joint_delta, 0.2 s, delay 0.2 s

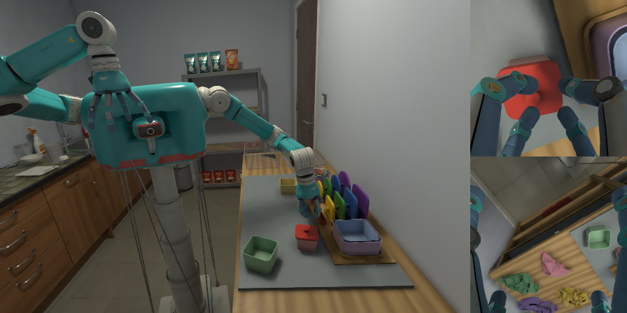R joints 102 24 -51 91 105 -112 3, 355 0 1386, 0 0 -100, 0 100 0, 126, tips 0 -73 123, 72 0 123, 0 72 123, -72 0 123. L joints -8 51 5 104 43 -92 -70, 311 554 978, 5 15 -99, -26 96 13, 28, tips 0 21 123, 21 0 123, 0 -21 123, -21 0 123. Torso joints 663. Base. Camera 1001 215 1485, -93 11 -34, 15 99 -9

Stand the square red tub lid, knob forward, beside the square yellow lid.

R501500501499501499500500t500500500m500500500 L529515509483607491563501t500500499i500500499m500500500r500500500 T499 B500500500
